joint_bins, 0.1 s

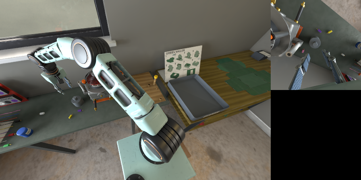R joints -25 56 29 61 -28 59 9, 563 440 989, 13 12 -98, -70 72 0, 53. Torso joints 409. Base. Camera -10 111 1538, 57 -20 -79, -33 -94 0

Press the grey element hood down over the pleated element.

127 132 126 129 127 123 129 98 128 128 128 128
